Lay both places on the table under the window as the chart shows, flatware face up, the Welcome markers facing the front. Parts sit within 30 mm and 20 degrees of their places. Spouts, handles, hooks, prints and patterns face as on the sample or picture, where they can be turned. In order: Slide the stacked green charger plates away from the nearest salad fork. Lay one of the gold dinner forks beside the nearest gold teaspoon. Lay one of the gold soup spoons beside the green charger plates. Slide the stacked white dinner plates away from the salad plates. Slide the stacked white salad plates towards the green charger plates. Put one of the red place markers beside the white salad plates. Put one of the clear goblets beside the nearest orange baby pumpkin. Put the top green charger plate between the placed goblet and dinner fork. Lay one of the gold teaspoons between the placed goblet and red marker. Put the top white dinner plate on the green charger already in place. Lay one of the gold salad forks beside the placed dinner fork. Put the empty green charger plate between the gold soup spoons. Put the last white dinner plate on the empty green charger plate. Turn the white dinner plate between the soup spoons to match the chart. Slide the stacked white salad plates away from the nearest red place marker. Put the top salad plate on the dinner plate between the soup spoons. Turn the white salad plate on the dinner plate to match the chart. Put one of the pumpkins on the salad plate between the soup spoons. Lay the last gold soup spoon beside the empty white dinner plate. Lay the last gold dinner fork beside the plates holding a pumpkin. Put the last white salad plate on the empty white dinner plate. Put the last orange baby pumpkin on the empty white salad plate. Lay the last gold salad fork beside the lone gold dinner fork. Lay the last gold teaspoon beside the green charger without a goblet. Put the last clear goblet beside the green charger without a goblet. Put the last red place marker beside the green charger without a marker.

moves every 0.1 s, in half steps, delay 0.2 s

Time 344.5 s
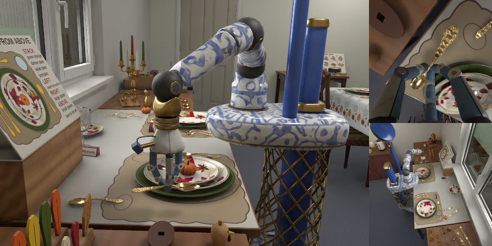C515 R488590451500600498479502598003t500486647i506504646m495504647e543497504

hold
hold
R500500503
hold
hold
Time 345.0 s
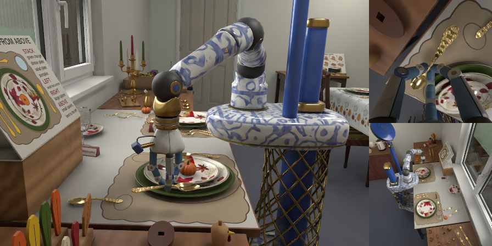C515 R488591452500600498479502598003t500486647i506504646m495504647e543497504

hold
R500476500
R500452500
R500442500
R500450500
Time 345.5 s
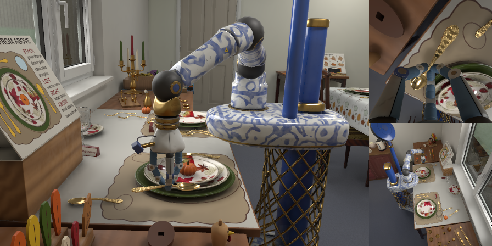C515 R488588452500600498479502598003t500486647i506504646m495504647e543495505

R500470500
hold
hold
hold
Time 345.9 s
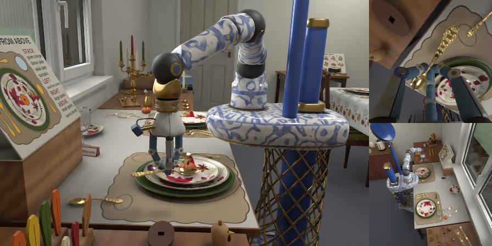C515 R488579452500600498479502598003t500486647i506504646m495504647e544492506

B500497500
B502490500
B504479500
B506467500
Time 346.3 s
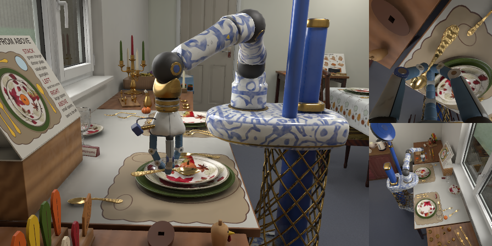C515 R488580454500600498479502598003t500486647i506504646m495504647e544492508

B507456501
B509447501
B511441501
B512436500
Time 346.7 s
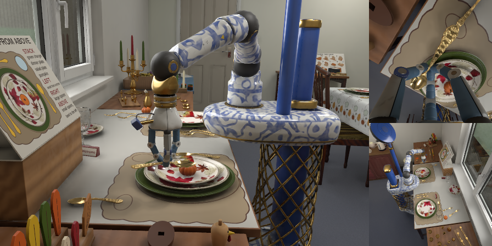C515 R485580473500600498479502598003t500486647i506504646m495504647e541492525

B512433501
B511431501
B511433501
B511437500
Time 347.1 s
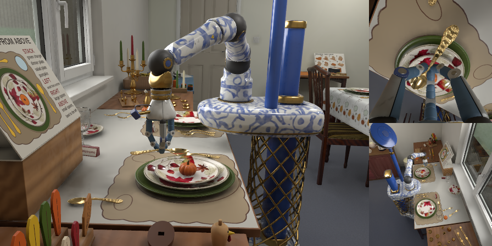C515 R481579497500600498479502598003t500486647i506504646m495504647e536492552

B511442501
B509449501
B507458501
B505469500
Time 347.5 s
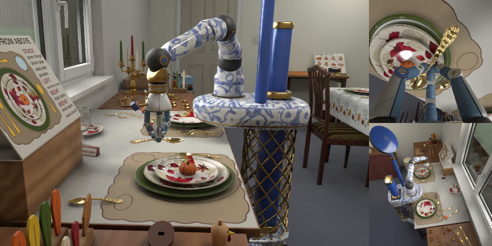C515 R476579522500600498479502598003t500486647i506504646m495504647e532492577

B504480500
hold
hold
hold
